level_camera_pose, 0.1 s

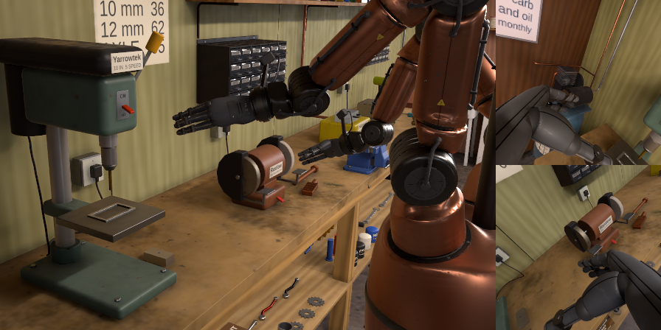R 173 412 1435, -91 38 -15, -4 29 96, 81, tips 13 -10 103, 18 89 104, 3 90 105, -11 90 102. L -87 213 988, -65 40 65, 71 1 70, 81, tips 13 10 103, 18 -89 104, 3 -89 105, -11 -90 102. Camera 1605, 1 30 96, 100 -3 0
R543603609409538485496529596081t500500500i500500500m500500500r500500500 L478553497435540565571501570081t500500500i500500500m500500500r500500500

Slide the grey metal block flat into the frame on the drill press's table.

R543608609 L478558497
